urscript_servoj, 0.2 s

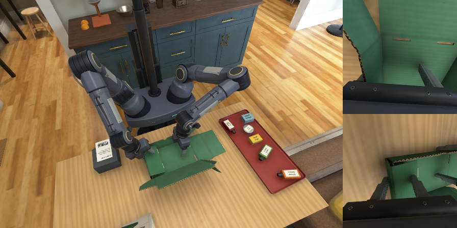R joints -13 24 -19 112 11 47 -12, 411 -171 68, -2 34 -94, -1 94 34, 51. L joints 15 60 57 109 -71 63 -10, 406 0 15, 3 -17 -99, 100 1 3, 87. Torso joints 428. Base. Camera 849 -153 901, -60 17 -78, 35 93 -6
servoj([-0.2211, 0.4252, -0.3289, 1.9484, 0.1842, 0.8122, -0.2178]) # right
rq_move(136) # right
servoj([0.2623, 1.0558, 0.9997, 1.9000, -1.2418, 1.0928, -0.1819]) # left
rq_move(53) # left
set_torso([0.428])
set_base([0.000, 0.000, 0.0000])

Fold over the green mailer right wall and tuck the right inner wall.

servoj([-0.3345, 0.5284, -0.3893, 1.8834, 0.0586, 0.8737, -0.0474]) # right
rq_move(166) # right
servoj([0.2684, 1.0762, 0.9920, 1.8807, -1.2293, 1.0991, -0.2041]) # left
rq_move(51) # left
set_base([0.000, 0.000, 0.0002])
